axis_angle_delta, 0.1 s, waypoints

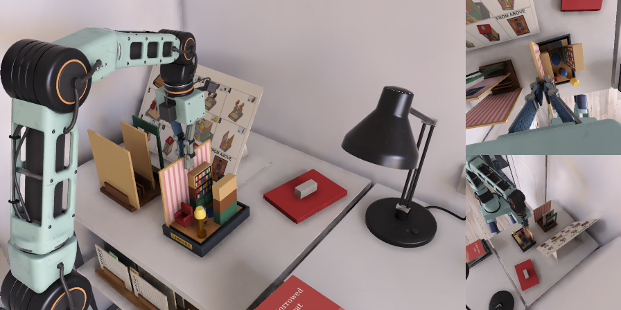R 429 208 180, 0 0 -100, 24 -97 0, 5. Base. Camera -19 -599 817, 48 67 -57, 80 -60 -3

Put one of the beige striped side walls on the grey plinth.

position: 0.0 0.0 -0.4; rotation: -0.26 0.96 -0.08 0.1; gripper: 0.0
base: 0.0 0.0 0.0
